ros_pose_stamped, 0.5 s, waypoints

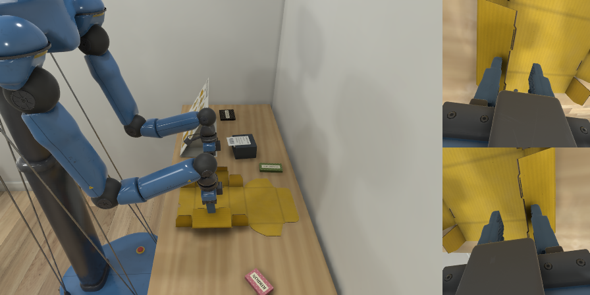R 497 -129 124, 7 18 -98, 0 -98 -19, 41. L 498 87 124, 6 -19 -98, 0 -98 19, 40. Base. Camera 503 -864 903, 3 81 -58, 100 -4 0
right_pose: {position: {x: 0.4973, y: -0.1290, z: 0.1237}, orientation: {x: -0.995, y: 0.005, z: -0.036, w: 0.093}}
right_gripper: {position: 0.0405}
left_pose: {position: {x: 0.4985, y: 0.0874, z: 0.1239}, orientation: {x: 0.995, y: 0.002, z: 0.031, w: 0.095}}
left_gripper: {position: 0.0399}
base: {forward: 0.0000, left: 0.0000, turn_left: 0.000}

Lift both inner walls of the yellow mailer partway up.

right_pose: {position: {x: 0.4970, y: -0.0897, z: 0.1426}, orientation: {x: -0.992, y: 0.008, z: -0.078, w: 0.101}}
right_gripper: {position: 0.0408}
left_pose: {position: {x: 0.4979, y: 0.0479, z: 0.1440}, orientation: {x: 0.992, y: 0.004, z: 0.077, w: 0.104}}
left_gripper: {position: 0.0396}
base: {forward: -0.0002, left: 0.0001, turn_left: 0.000}
